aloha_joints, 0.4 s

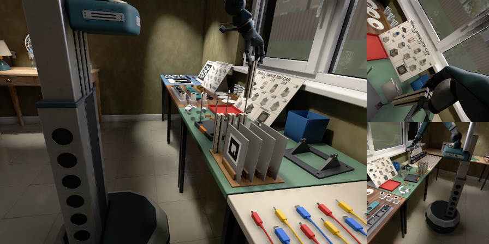R joints 0 40 113 -12 -19, 621 6 1044, 7 -20 -98, 96 27 1, 19, tips 15 29 124, 24 62 126, 6 63 125. Torso joints 829. Base. Camera 167 -769 1095, 19 91 -36, 98 -19 5
[-0.004, 0.699, 1.968, -0.209, -0.339, 0.19, 0.015, 0.029, 0.124, 0.024, 0.062, 0.126, 0.006, 0.063, 0.125, 0.829, 0.000, 0.000, 0.000]

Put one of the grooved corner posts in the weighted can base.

[-0.005, 0.735, 1.956, -0.233, -0.339, 0.04, 0.017, 0.044, 0.120, 0.023, 0.055, 0.124, 0.006, 0.057, 0.123, 0.829, 0.000, 0.000, 0.000]
